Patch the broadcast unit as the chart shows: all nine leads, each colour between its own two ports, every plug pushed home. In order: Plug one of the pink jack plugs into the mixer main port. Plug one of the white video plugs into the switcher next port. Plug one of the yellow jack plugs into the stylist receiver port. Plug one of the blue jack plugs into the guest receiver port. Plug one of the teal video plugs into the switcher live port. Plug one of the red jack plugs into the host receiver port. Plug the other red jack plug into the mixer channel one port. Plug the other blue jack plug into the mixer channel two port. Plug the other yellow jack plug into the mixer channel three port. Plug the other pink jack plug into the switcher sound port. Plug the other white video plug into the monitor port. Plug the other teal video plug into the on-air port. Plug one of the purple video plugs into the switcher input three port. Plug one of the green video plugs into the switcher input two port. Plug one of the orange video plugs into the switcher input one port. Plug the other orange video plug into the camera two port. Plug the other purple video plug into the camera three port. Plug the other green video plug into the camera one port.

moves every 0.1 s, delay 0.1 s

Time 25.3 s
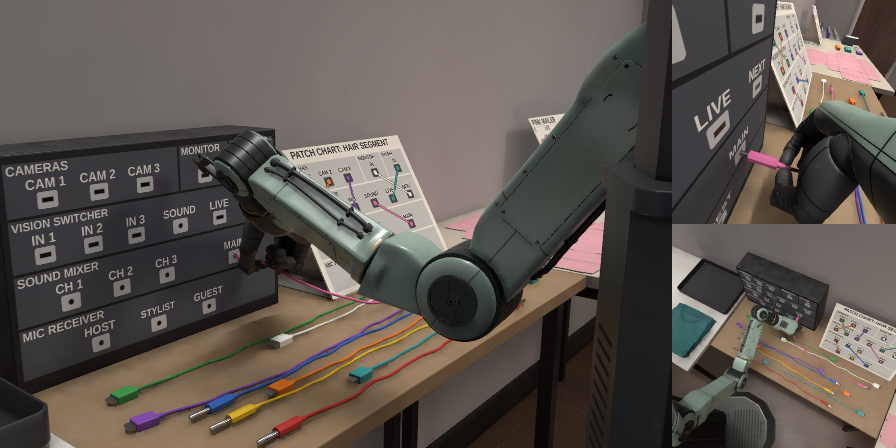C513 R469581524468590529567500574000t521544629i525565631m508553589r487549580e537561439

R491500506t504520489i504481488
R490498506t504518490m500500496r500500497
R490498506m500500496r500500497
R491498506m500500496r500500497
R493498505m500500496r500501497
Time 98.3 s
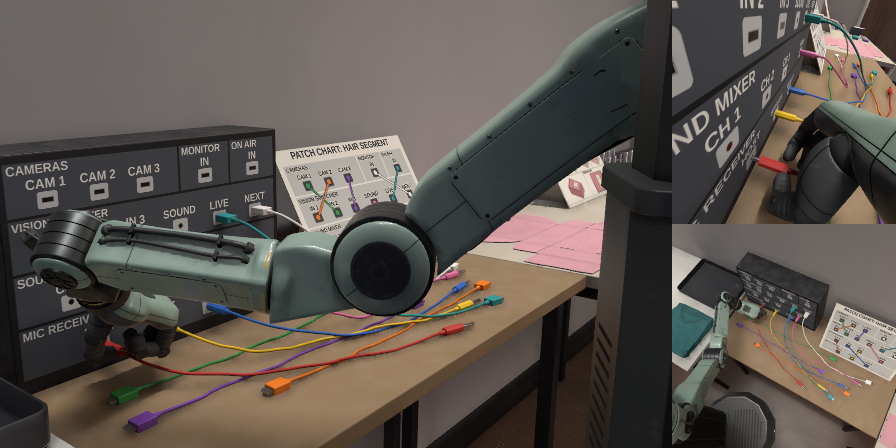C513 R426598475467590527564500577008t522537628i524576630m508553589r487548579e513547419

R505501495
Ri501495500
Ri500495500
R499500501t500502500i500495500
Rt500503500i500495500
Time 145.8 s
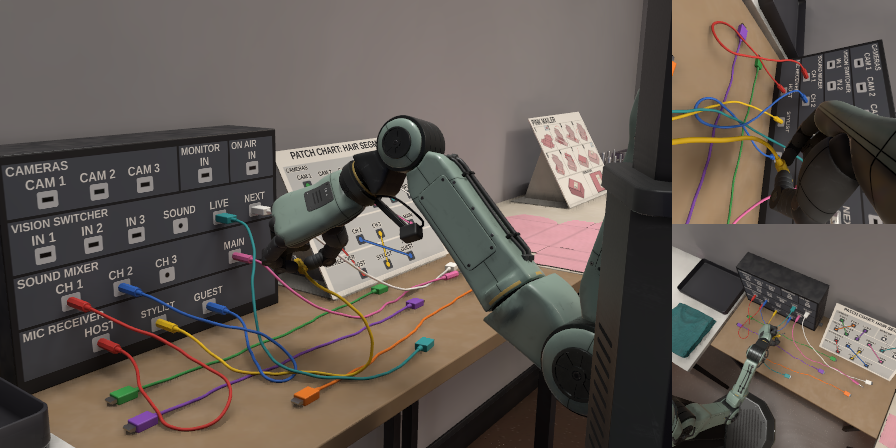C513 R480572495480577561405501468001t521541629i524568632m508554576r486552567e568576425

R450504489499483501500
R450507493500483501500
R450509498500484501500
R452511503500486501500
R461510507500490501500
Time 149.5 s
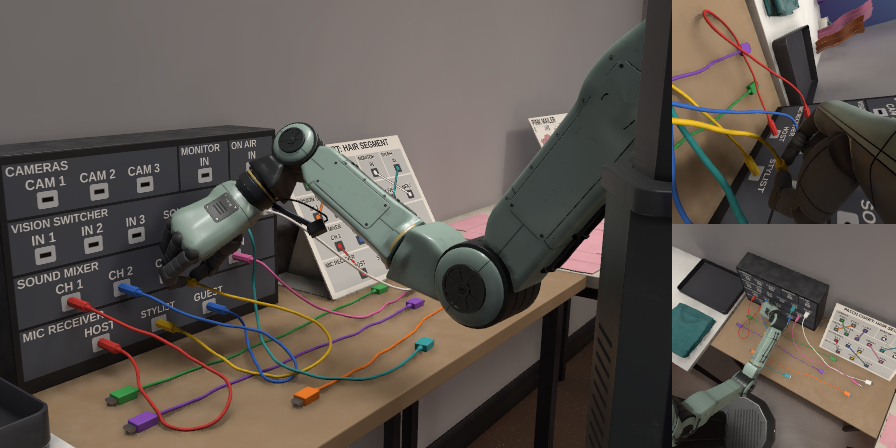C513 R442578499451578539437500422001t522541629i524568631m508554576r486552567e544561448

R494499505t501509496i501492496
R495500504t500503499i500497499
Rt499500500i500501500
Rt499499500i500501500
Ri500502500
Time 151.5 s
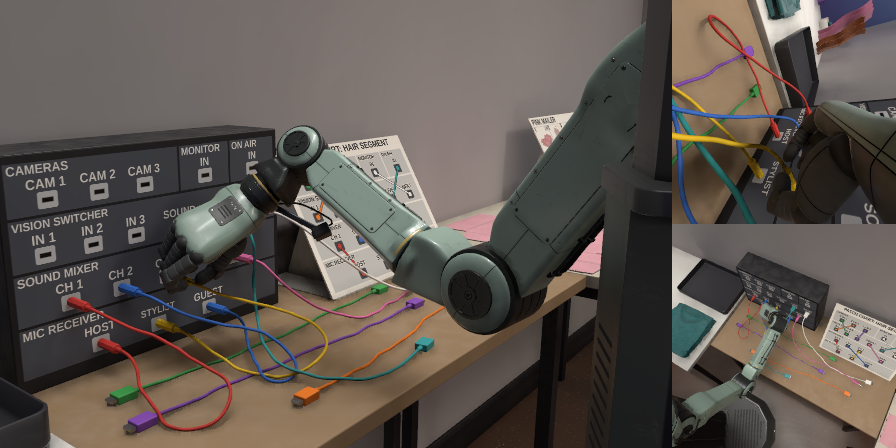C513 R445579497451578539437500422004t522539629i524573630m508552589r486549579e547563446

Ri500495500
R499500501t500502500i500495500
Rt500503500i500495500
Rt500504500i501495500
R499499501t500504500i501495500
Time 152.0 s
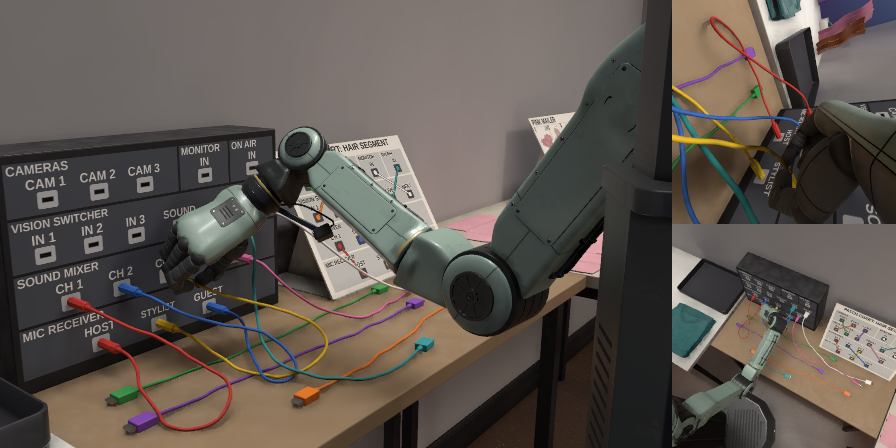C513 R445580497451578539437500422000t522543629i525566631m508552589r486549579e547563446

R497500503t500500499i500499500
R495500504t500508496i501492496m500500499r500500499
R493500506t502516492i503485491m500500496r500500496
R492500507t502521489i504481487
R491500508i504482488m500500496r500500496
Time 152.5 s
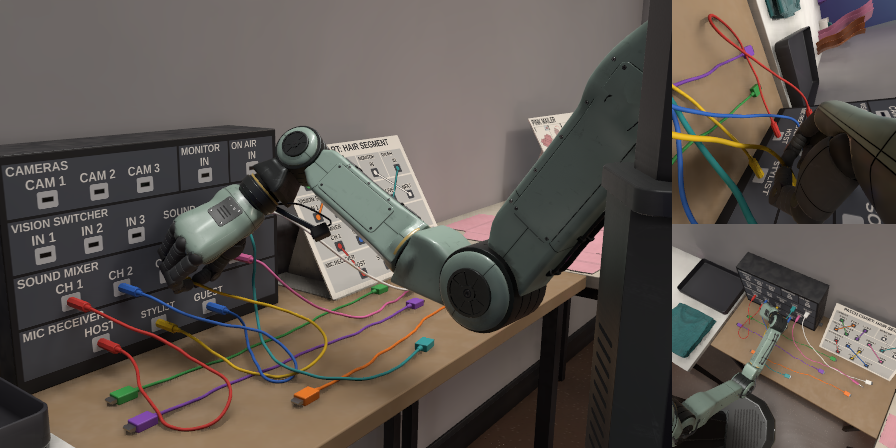C513 R444580498452578539437500422000t524544628i525564630m508552588r486549578e546562447

R491501507m500500496r500500497
R493500506m500500496r500500497
R494499506m500500496r500501497
hold
Rm500500496r500501497
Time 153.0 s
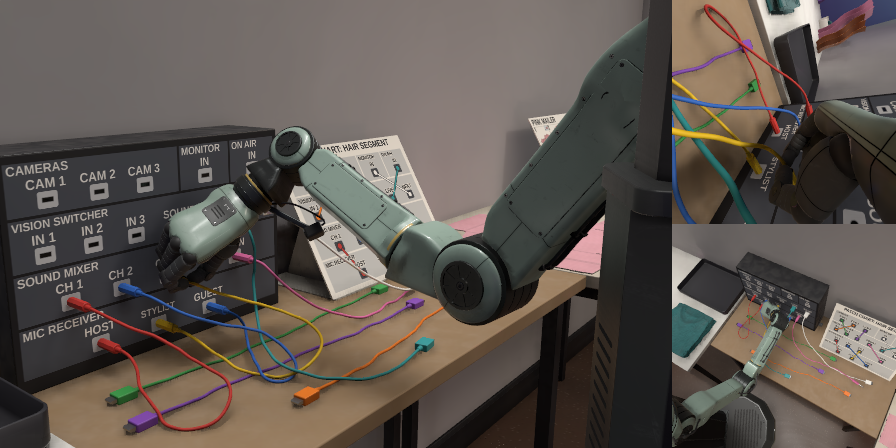C513 R442580500451578539437500422000t524545627i525563629m508552580r486549572e544560448

hold
Rm500501497r500501497
Rt501518491
R498500502t500512494i502489493m500500502r500500501
R500499501t499500499i500502498m500500507r500499506
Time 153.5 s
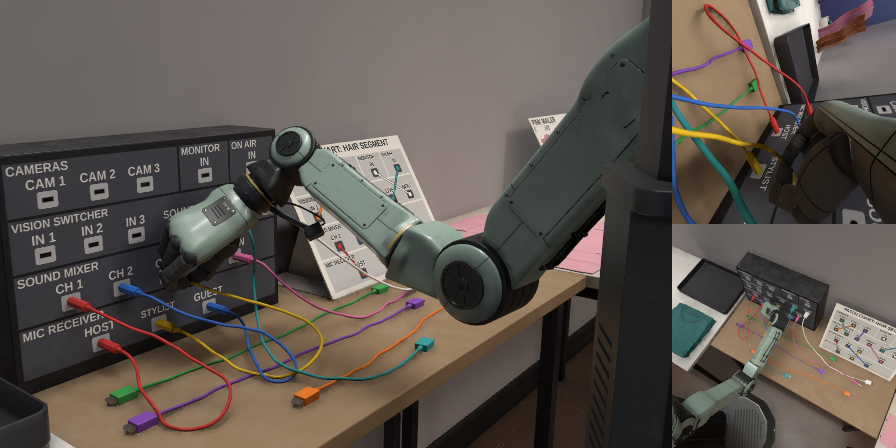C513 R442580500451578539437500422000t524545627i525563629m508553576r486551568e544561448

R500500500t498492502i498512501m500500507r500500508
R500500500t498491502i496513501m500500507r500499507
Rt498490503i497511502m499500507r500499506
R501498499t500496501i499503501
R504492497t500499500r500499502
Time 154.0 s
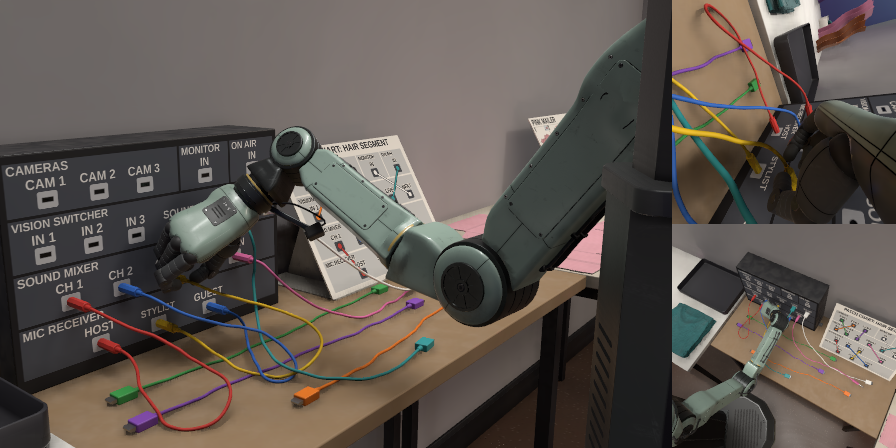C513 R442580500451578539437500422010t522536629i523578631m508553588r486549578e544561448

R508486495m500500501
R515483493500502500500t500501499
R523482494500505499500t500499500i500501500
R534480499500510499500t500496500i499504499
R542480505500515500500
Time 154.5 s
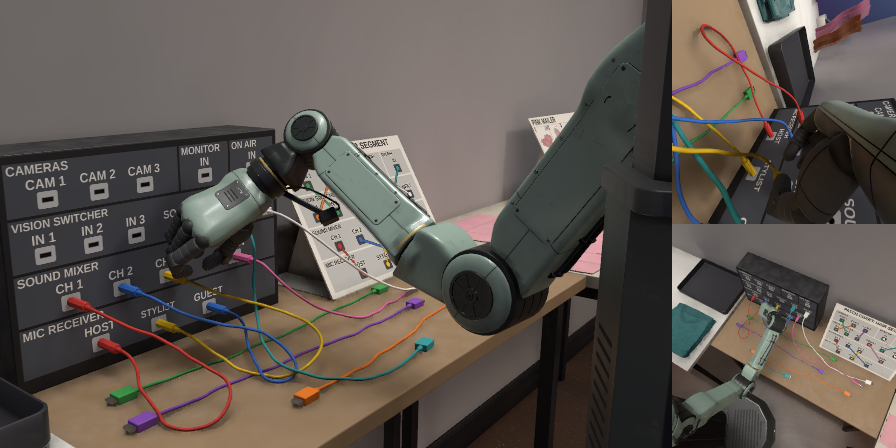C513 R451571497454578542433500426010t522535629i523578631m508553589r486548580e550565445

R545483511500517500500
R546487517500518500500i500501500
R545491522500519500500
R544495524500519499500
R544497527500519499500
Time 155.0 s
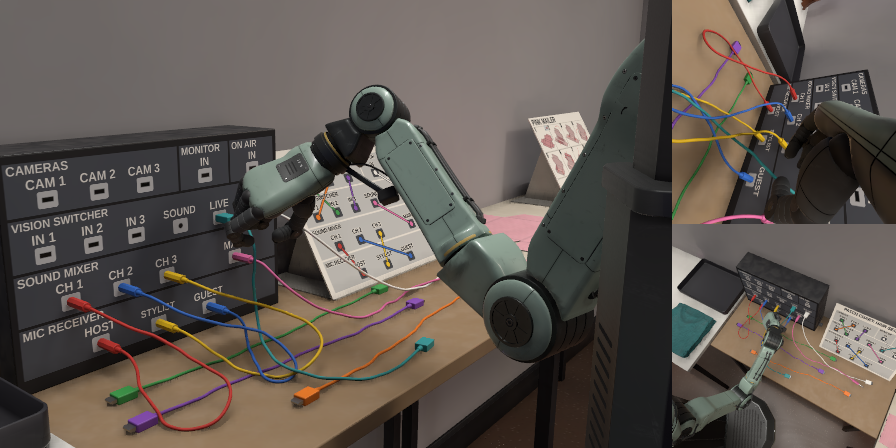C513 R477564506470578555412499452016t522532629i523581630m508553589r486548580e561570440

R543499529501519500500
R541502531501519500500
R539504533500519500500
R538506535500518500500
R538508536501518500500
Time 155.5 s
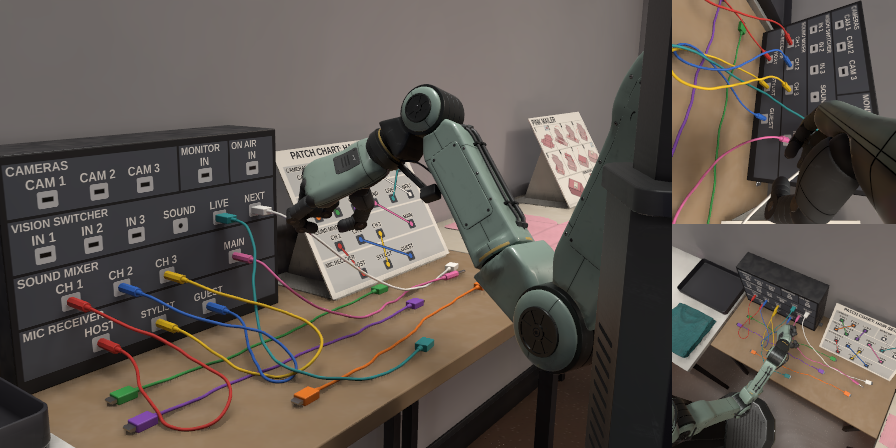C513 R500564524490578562401499486016t522532629i523581630m508553589r486548580e569572440

R537509537501518500500
R535510537501518500500
R534511538501518500500
R533513539501517500500
R532515540501516500500
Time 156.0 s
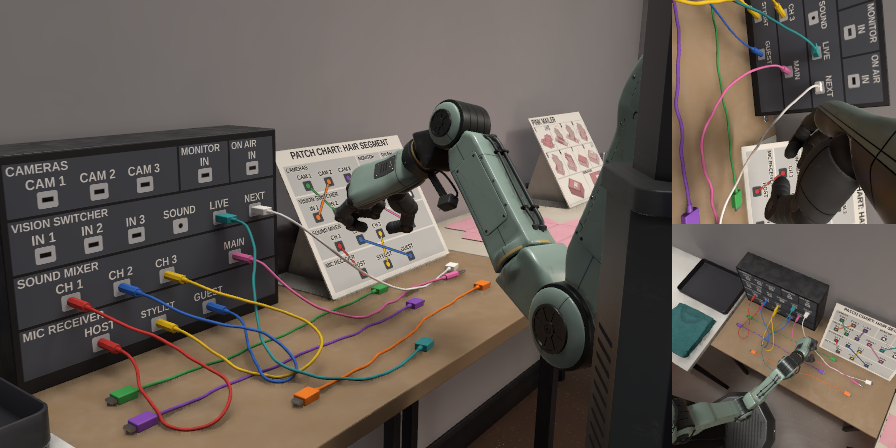C513 R521570544511578562402498520016t522532629i523581630m508553589r486548580e572572442

R532516540502516500500
R531517541502517500500
R529518541501516500500
R528520540501515500500
R527521540502515500500
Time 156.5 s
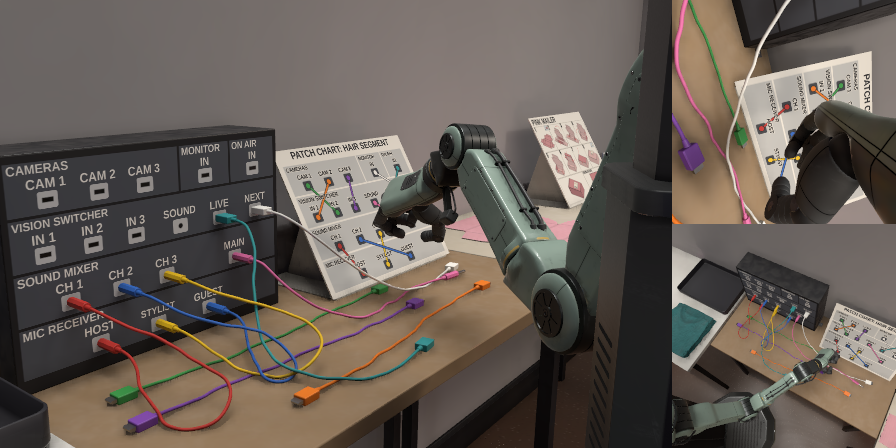C513 R539579567529578556413497549016t522532629i523581630m508553589r486548580e574569450

R526524540502515501500
R523525537502513501500
R517525529502510500500
R511522519502507500500
R505512509
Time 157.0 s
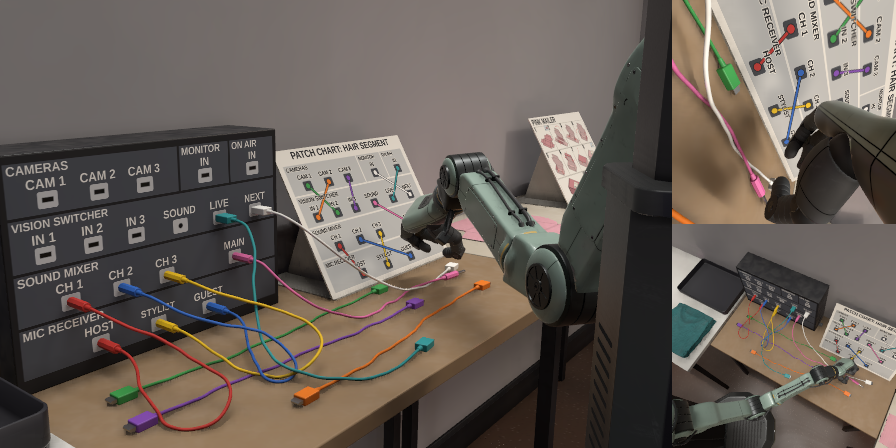C513 R552593585541577549427495568016t522532629i523581630m508553589r486548580e574565458

R501504502
hold
hold
R505507507
R511514513
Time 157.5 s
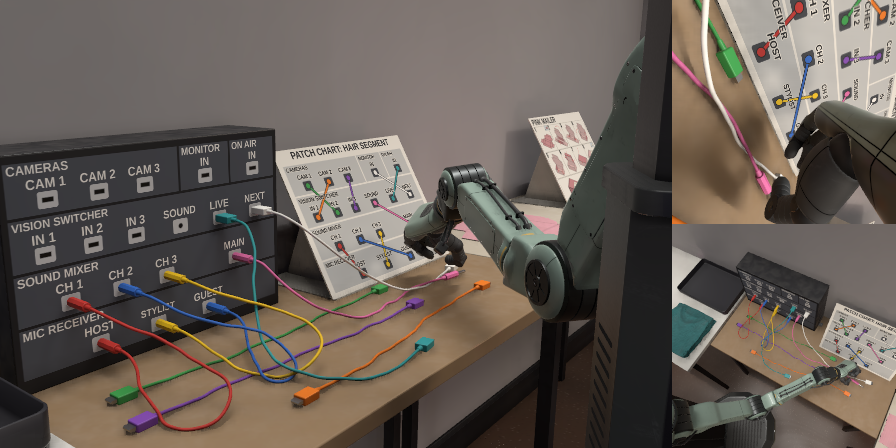C513 R553595587541577549428495569016t522532629i523581630m508553589r486548580e574565458

R511516513
R508515509500500500500
R504514504
R502513502t500502500i500498500
R501509501t500505500i500495500
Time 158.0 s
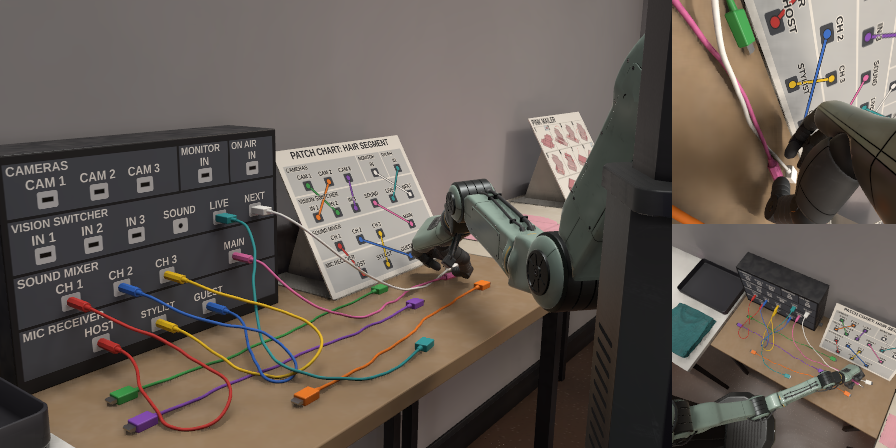C513 R557604592542577549428495569016t522532629i523581630m508553589r486548580e575563462

hold
Ri501495500
Ri501495500
Rt501501500i501495500
R500501500t501502500i501495500
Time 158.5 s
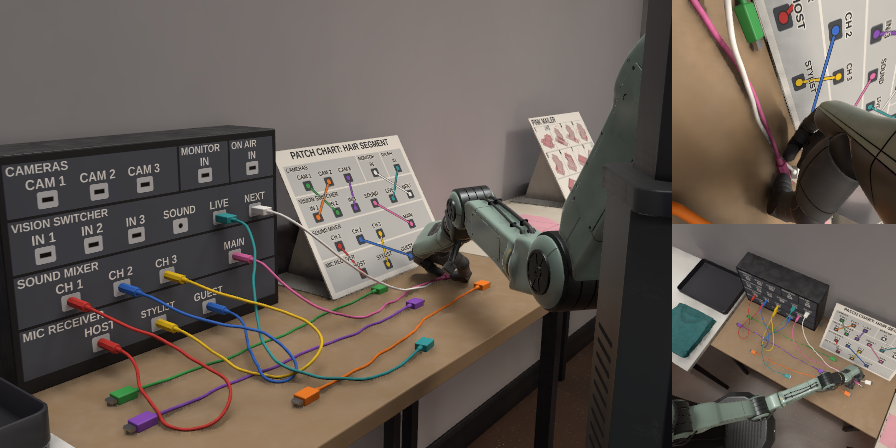C513 R557605592542577549428495569007t522537629i524574631m508553589r486548580e575563462

Rt500503500i500495500
Rt500503500i500495500
Rt500498500i500495500
R500501500i501495500
Ri501495500
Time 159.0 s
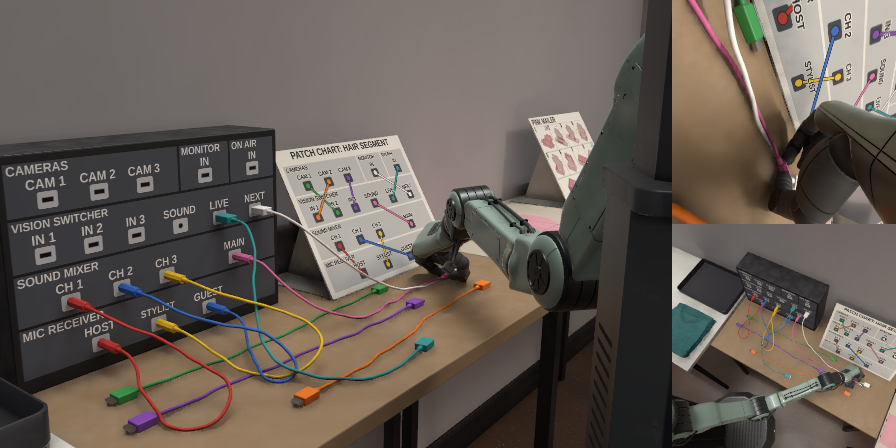C513 R557605592541577549428494569003t522538629i524568631m508553589r486548580e575563462

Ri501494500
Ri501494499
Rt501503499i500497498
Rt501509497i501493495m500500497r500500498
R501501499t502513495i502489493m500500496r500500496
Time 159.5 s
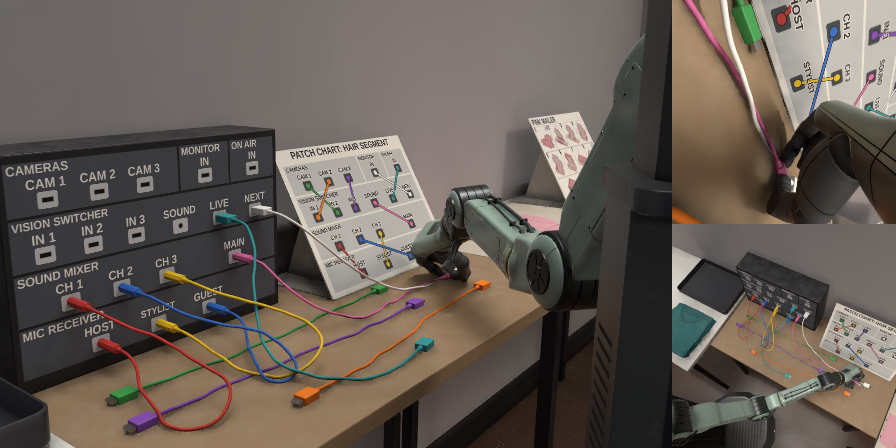C513 R557604593541577549428494569003t522536629i525565631m508553589r486548580e575563462

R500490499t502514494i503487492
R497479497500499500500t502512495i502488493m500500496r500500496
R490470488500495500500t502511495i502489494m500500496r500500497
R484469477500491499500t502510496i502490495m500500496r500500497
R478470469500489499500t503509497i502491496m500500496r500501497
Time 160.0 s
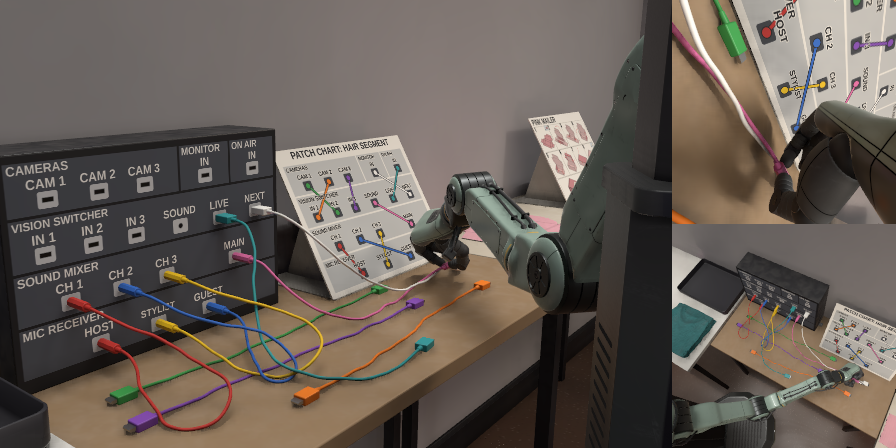C513 R554595589539577551424495565002t520538629i525565632m508553583r486548574e575565458

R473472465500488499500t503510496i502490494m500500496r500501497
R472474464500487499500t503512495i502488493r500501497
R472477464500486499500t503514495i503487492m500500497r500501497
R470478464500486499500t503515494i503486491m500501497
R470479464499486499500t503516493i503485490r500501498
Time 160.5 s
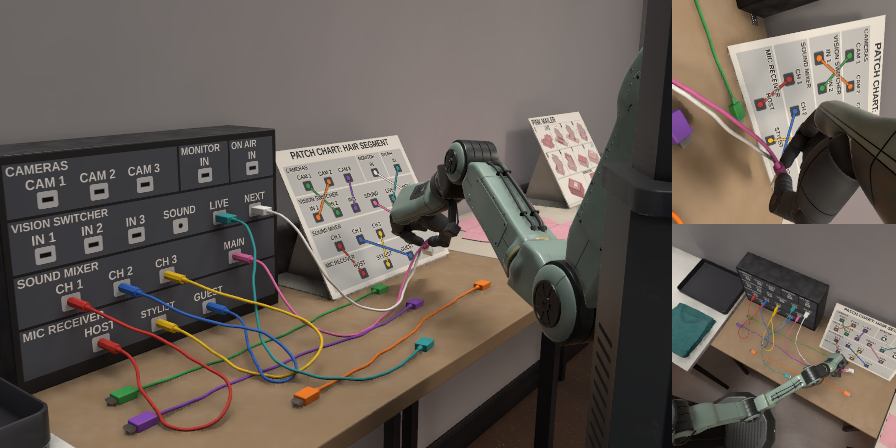C513 R539580569526575561410496544001t520538629i525564632m508553577r486550569e574570448

R469480463499486499500r500502499
R468481464500486499500
R467483464500485499500
R467484464500485499500
R467484464499485499500
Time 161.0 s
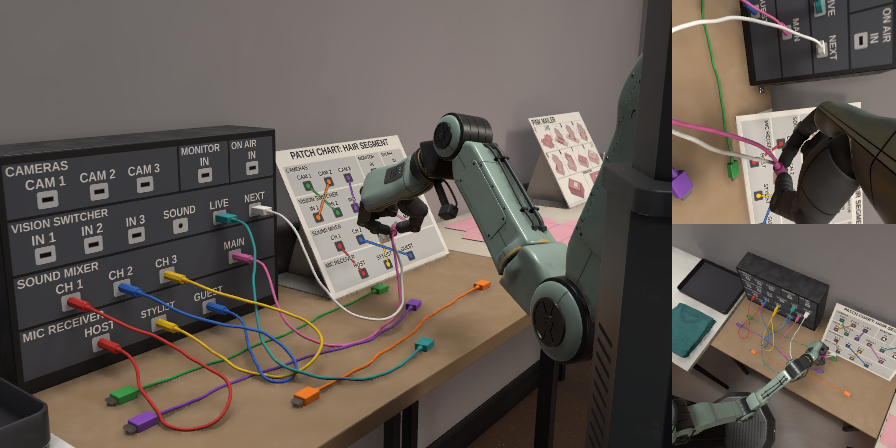C513 R521569549511574566402498518001t520539629i526565633m508554576r486552567e572572442

R466485464499485500500
R465487465500485500500
R464488465500485500500
R463489465500484500500
R463490466500484500500
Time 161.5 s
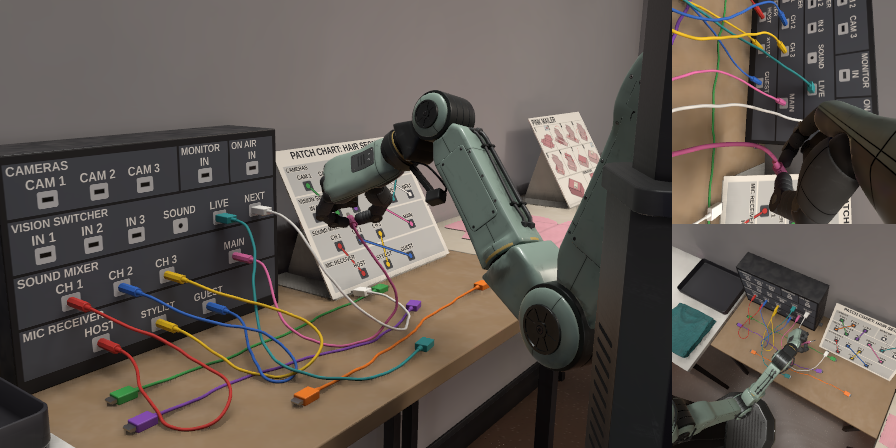C513 R501562529492573567401499490001t521539629i526565633m508554576r486552567e567572440

R462491467500484500500
R461492468499484500500
R460494469499484500500
R459496470500485500500
R458498472500485500500
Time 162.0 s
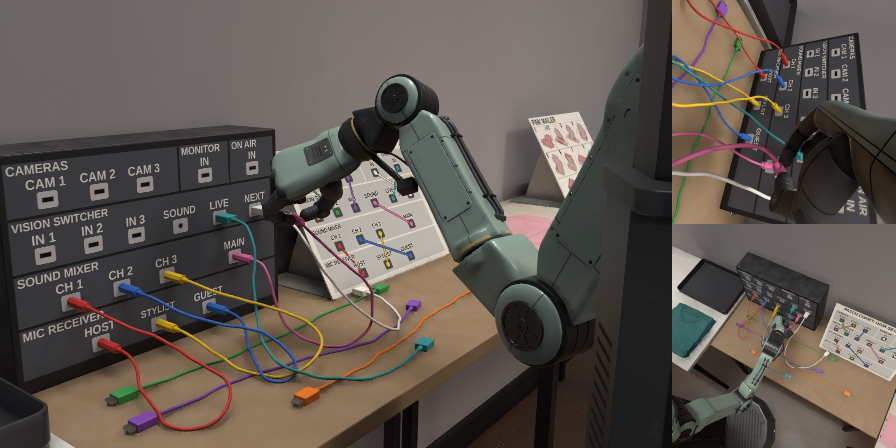C513 R478558511473573563408500461001t521539629i526565633m508554576r486552567e559570441

R457500474499484500500
R456503478499485500500
R457505484500487500500
R463505493500490501500
R472505501499494501500
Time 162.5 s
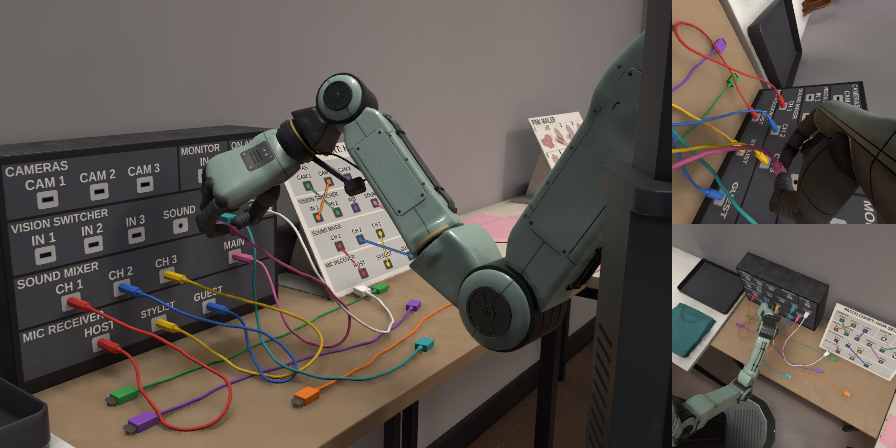C513 R454559498459574553422501438001t521539629i526565633m508554576r486552568e548565443

R486504503499497501500
R496501501500499501500
Rt503513494i502486491
Rt502509496i500490494
Rt502508497i501491495
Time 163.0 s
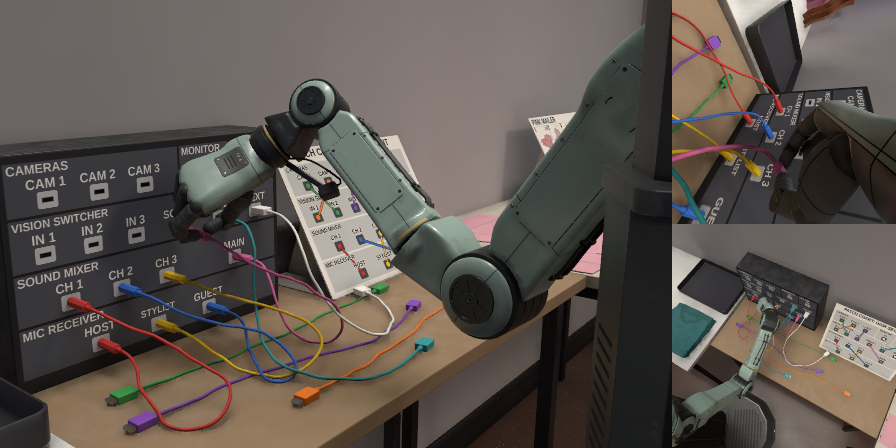C513 R448560499456574551424500435001t521538630i525565632m508554576r486552568e546563444

R500500501
Rt501509496
hold
R501499502499497499500
R503499504497494497500
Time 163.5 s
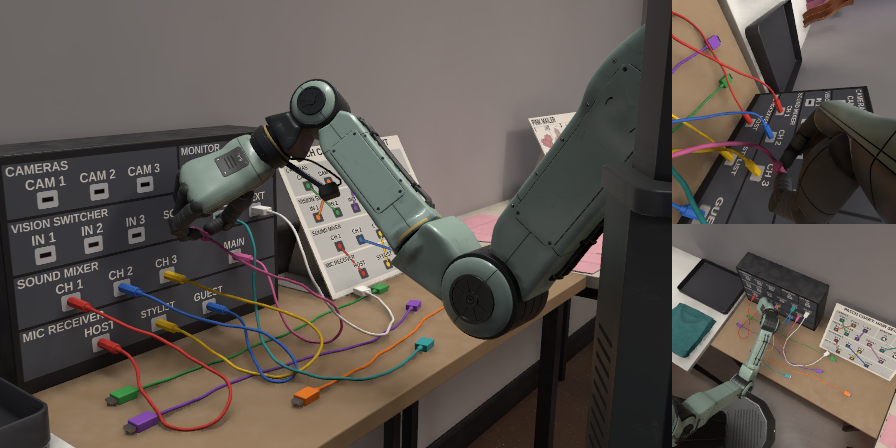C513 R448560499456574551424500435002t521538630i525564632m508554576r486552568e546563444

R504499506496493496500
R503498506496492496500
R503499504496493496500t501510495i502490494
R502499503497495497500t501509496i502491495
R501499502
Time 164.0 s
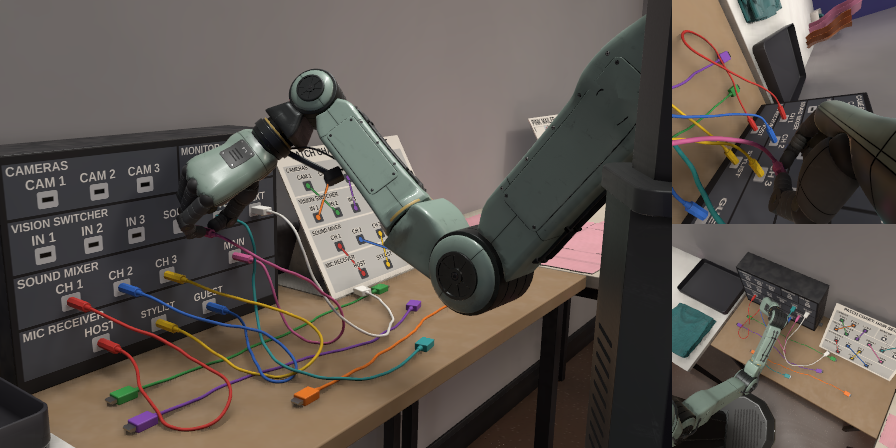C513 R450560501455580541433500425002t521538630i525564632m508554576r486552568e543558452

hold
hold
R499500501500501500500
R497500502500502499500
R496499502
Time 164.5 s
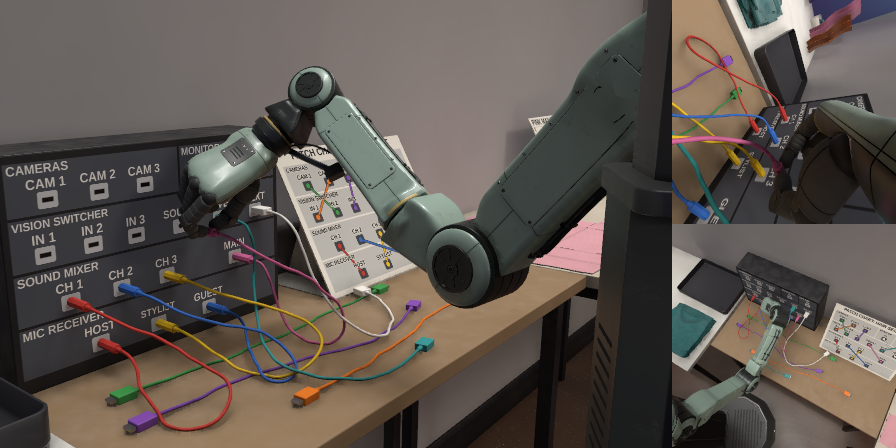C513 R450560502456581539434500425002t521538630i525564632m508554576r486552568e542557453

R496499503
R496499504
R495500504
R497500503
hold
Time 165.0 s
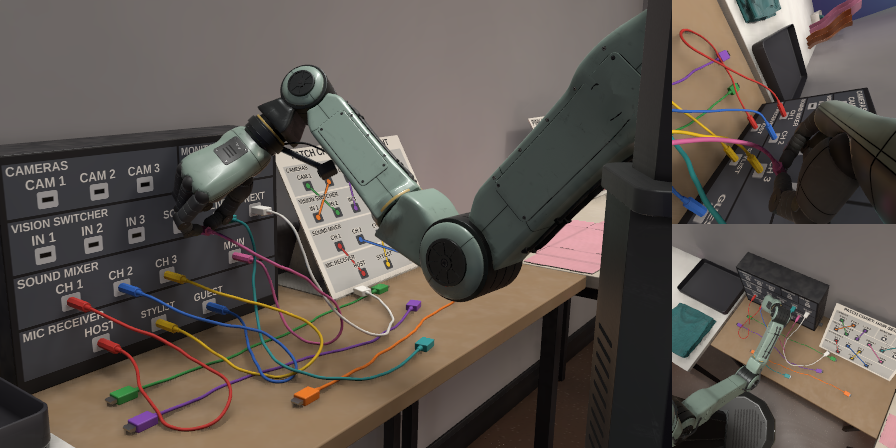C513 R447560503457581539434501425002t521538630i525564632m508554576r486552568e541555454

hold
hold
R497500502t501511494i502489493
R494500504t501512494i502488493
R494500505
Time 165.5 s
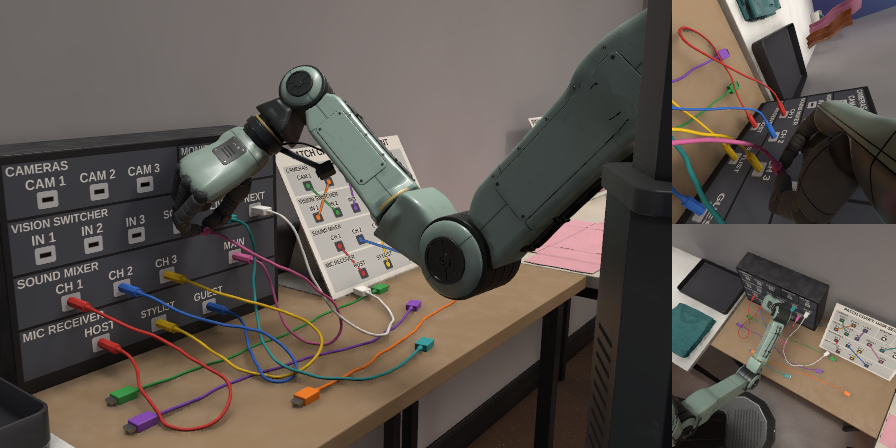C513 R446560504456581540434501425001t521538629i526564632m508554576r486552568e540554455

R494499505t500509496i500491494
Rt500503499i500497499
Rt500499500i499500500
Ri500501500
R499501501t500499500i500502500
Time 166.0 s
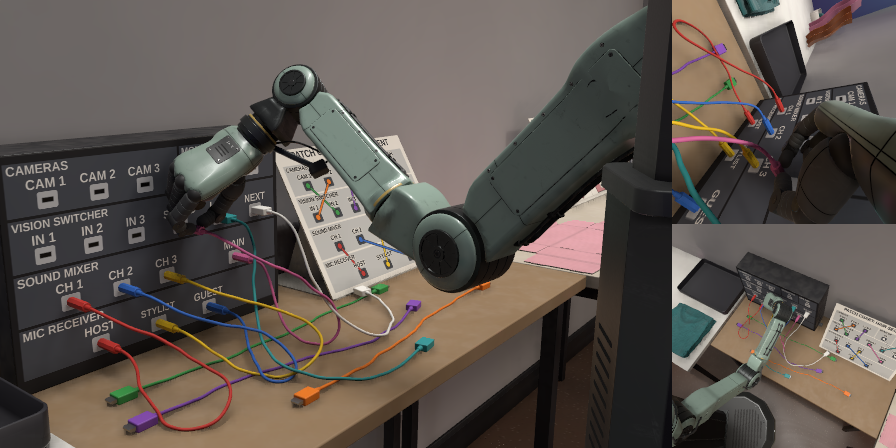C513 R445560506456581540434501425002t521538629i526564632m508554576r486552568e539553456

Rt500498500i500502500
Rt500496500i500504500
Rt501493500i499508500m500499504r500498503
Rt501496500i498510499m500499507r500497507
Rt501500500i498507499m500501508r500497508
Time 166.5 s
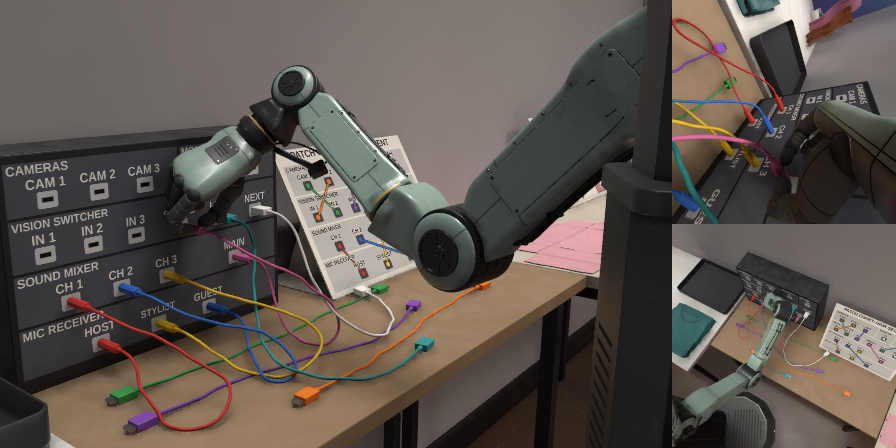C513 R444560506456581540434501425011t521532629i526571632m508553578r486551569e539553456

Rt501503500m500500507r500499507
Rt500504499i499500499m500500506r500500505
R501500499t500503499m500499505
R504500498t500503500r500500502
R507501497t500502500
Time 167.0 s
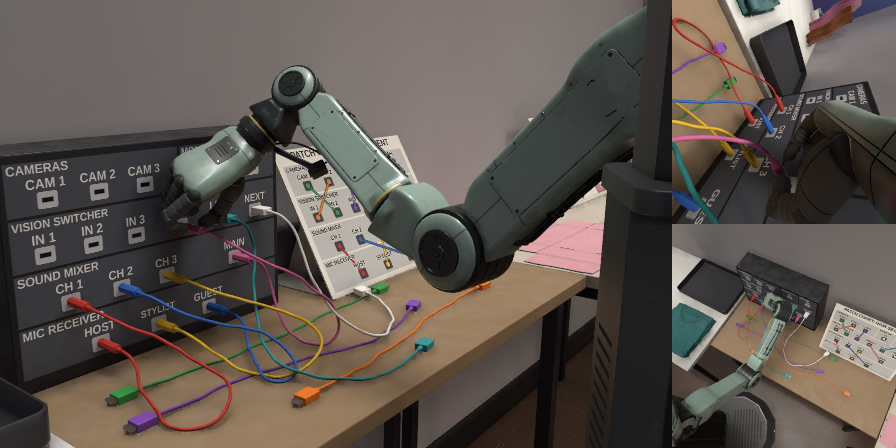C513 R444560506456581540434501425010t522535629i524576631m508553588r486549578e539553456

R510503495m500500501
R512503494i500498500
R510503495t500503500i501495500
R506503496t500504500
Ri501495500
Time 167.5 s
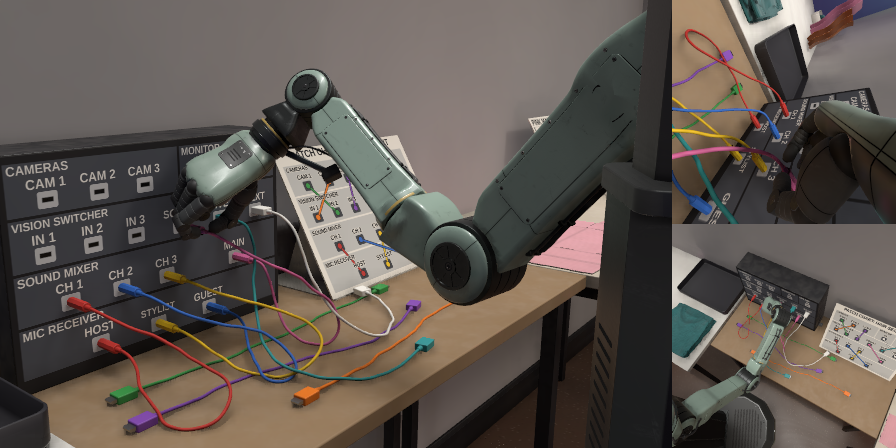C513 R450562503456581540433501425005t522538629i524572631m508552589r486549579e543557453

R500500500t500503500i500495500
R499500501t500503500i500495500
Rt500503500i500495500
R499500501t500504500i501495500
Rt500504500i500499500
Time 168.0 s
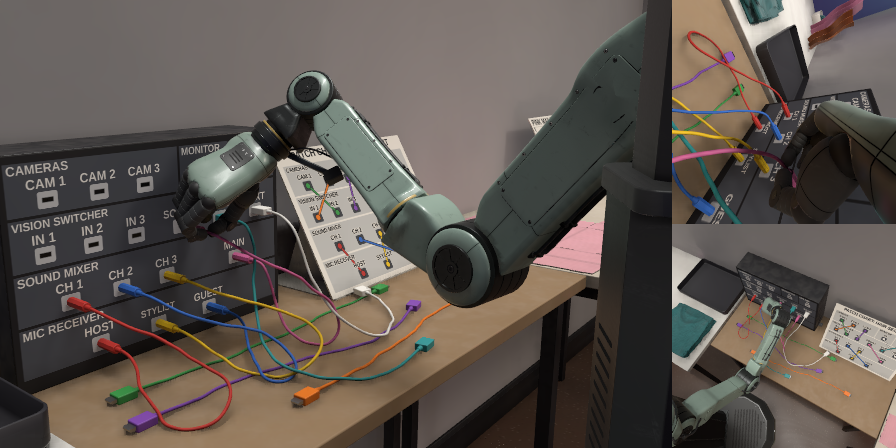C513 R450562503456581540434501425000t522543629i525566631m508552590r486549579e543557453

R497500502t501504498i501496498
R495500504t501512494i502488493m500500497r500500497
R493500506t502518489i504482488m500499496
R492500507t502520489i504481488r500500496
R492500508m500500496r500500497
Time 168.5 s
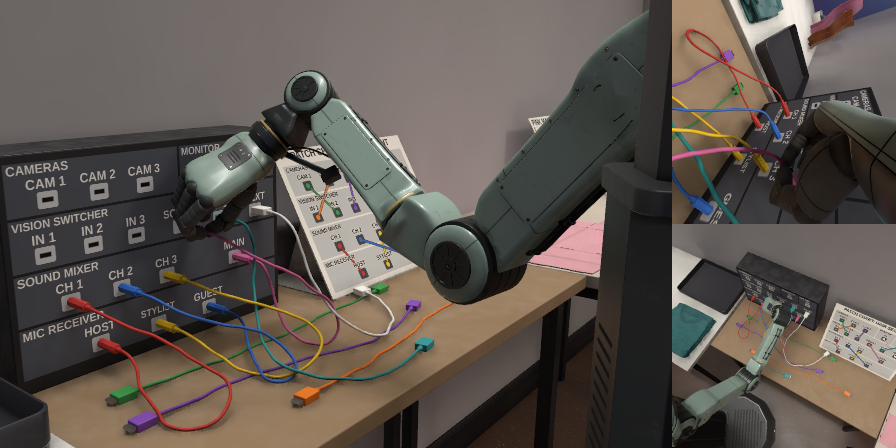C513 R449562504457581539434501425000t523545628i525564630m508552587r486549577e542556454

R492501507t502519490m500500496r500500497
R493501506m500500496r500500497
R494501505m500500496r500501497
hold
Rm500500496r500501497
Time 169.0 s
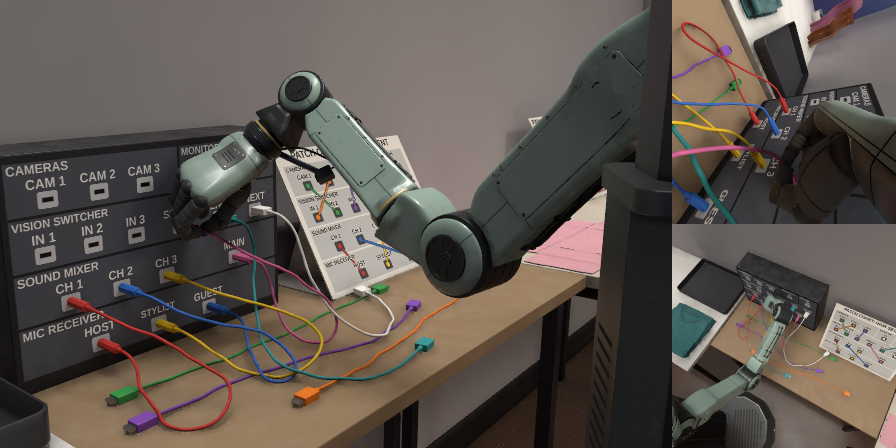C513 R447562506456581539434501425000t524545627i526564629m508552580r486549572e540555455

hold
R495500504m500501497r500501497
Rt501518490
R497500502t501512494i502489494m500500502r500500501
R500500500t499501499i499502499m500500507r500499506
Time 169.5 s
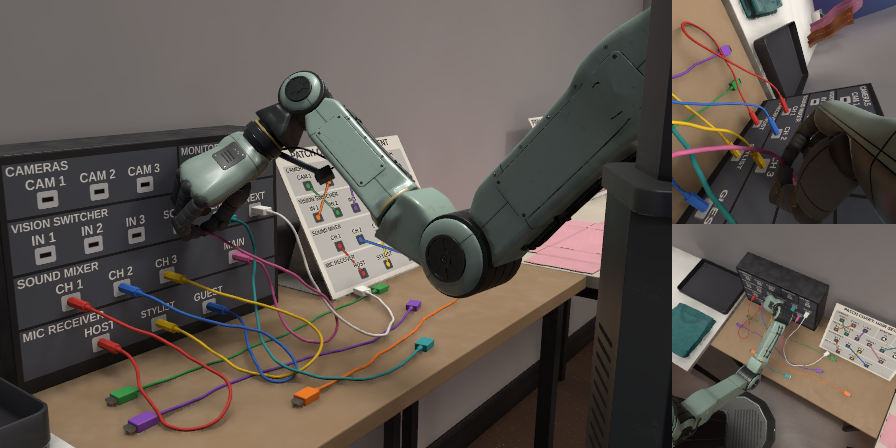C513 R447562505456581540434501425000t523545627i525563629m508553577r486551568e541555455

R500500500t499492501i498512501m500500507r500500508
R500500501t499491502i498513501m500500505r500499507
Rt499491502i498511502m500500503r500499506
R502498499t500496500i500504500m500500503
R504492497t500500499i500500499m500500505r500499502
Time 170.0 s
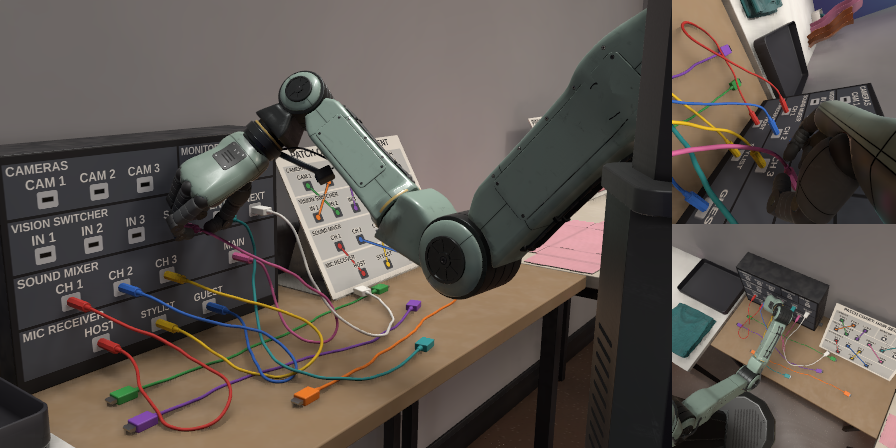C513 R447562505456581540434501425010t522535629i523578631m508552585r487549579e541555455

R509487495t500499500i500501500
R518485496500501500500t500497500i499503500
R527487499500502501500
R537493508500503502500i500501500
R546498517500504502500
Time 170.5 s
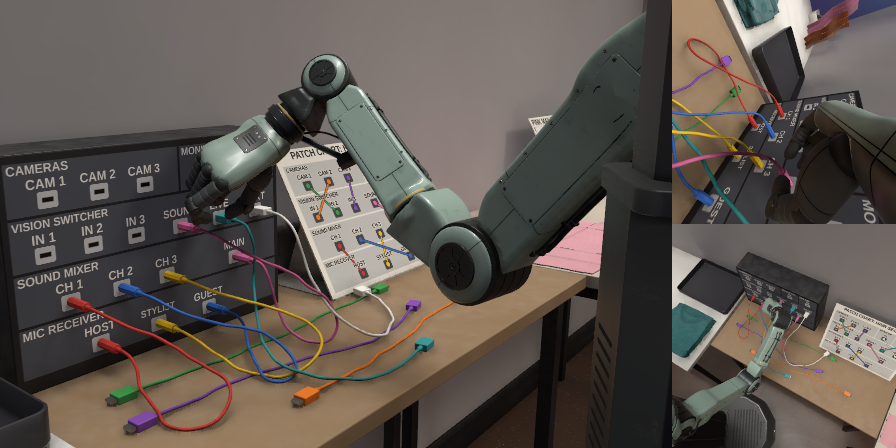C513 R459555505456580541431500427014t522533628i523580630m508552589r487548580e547558455

R549502521500504502500
R549504523500505502500
R547505525501505502500
R546507526501506502500
R545509527501506502500
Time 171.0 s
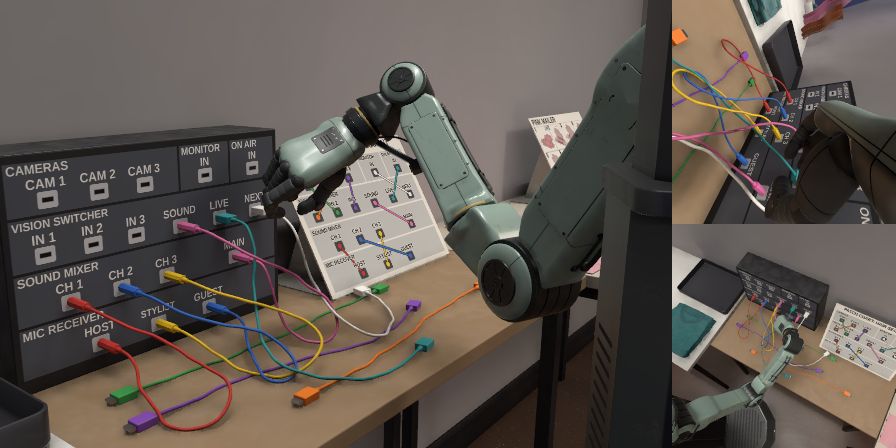C513 R486557519456577546425497434014t522533628i523580630m508552589r487548580e562564455

R545511528501506502500
R543514529502507503500
R540517530502508502500
R536521532502509502500
R532526533503510502500
